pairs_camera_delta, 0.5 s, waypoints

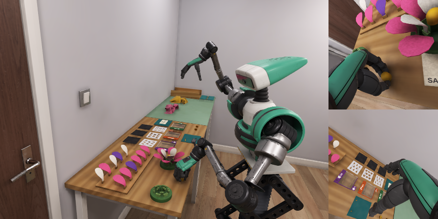R 173 -203 1390, -6 95 30, -95 -15 29, 96, tips 15 -12 123, 21 106 124, 4 106 125, -13 107 122, -28 104 102. L 91 361 1140, -5 95 29, 97 -2 24, 14, tips 14 -30 124, 24 -60 126, 6 -57 125, -10 -40 64, -22 -39 58. Base. Camera 695, 5 -95 -30

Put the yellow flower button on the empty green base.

R: position x=+0 y=+1 z=+0 | L: position x=+0 y=-64 z=-22 rotation rx=+0.2 ry=+0.0 rz=+0.0 grip=-14 thumb thumb_x=+3 thumb_y=-14 thumb_z=-3 index index_x=-2 index_y=+8 index_z=-3 middle middle_x=+0 middle_y=+5 middle_z=-2 ring ring_x=+0 ring_y=+0 ring_z=-6 little little_x=+1 little_y=-1 little_z=-4
